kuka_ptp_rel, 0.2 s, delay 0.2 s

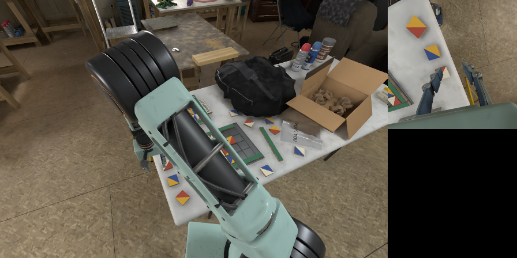R joints -57 47 -13 106 18 29 10, 352 349 95, 0 -1 -100, -39 92 -1, 61. Torso joints 407. Base. Camera -3 142 799, 64 6 -77, 9 -100 0

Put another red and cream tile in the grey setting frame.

PTP_REL {A1 -0.04, A2 0.15, A3 -0.03, A4 -0.21, A5 -0.01, A6 0.12, A7 0.06}
SET_base({forward 4.2, left -4.8, turn_left 0.25})
